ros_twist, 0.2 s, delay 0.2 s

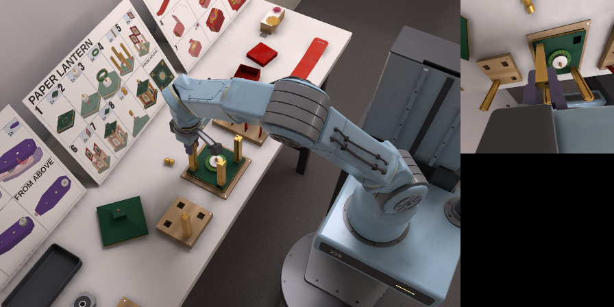R 186 -469 976, 0 0 -100, -100 -1 0, 15. Camera 749 -24 1989, -49 -29 -82, -51 86 0

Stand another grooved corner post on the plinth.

twist: {linear: {x: 0.000, y: 0.002, z: -0.019}, angular: {x: 0.00, y: 0.02, z: -0.01}}
gripper: {position: 0.008}
